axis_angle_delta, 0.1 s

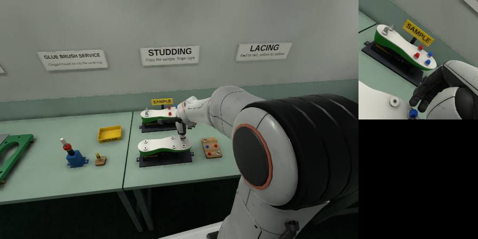R 581 -6 144, 0 -1 -100, 99 -16 0, 22, tips 22 45 177, 33 88 178, 8 88 178, -14 57 94, -30 56 84. Base. Camera 23 138 761, 73 -17 -67, -22 -97 0

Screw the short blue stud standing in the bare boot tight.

position: 0.0 -0.1 0.0; rotation: 0.08 -0.02 1.00 6.0; gripper: 2.2; thumb: 0.0 0.0 0.0; middle: 0.0 0.0 0.0; ring: 0.0 0.0 0.0; little: 0.0 0.0 0.0
base: 0.0 0.0 0.0
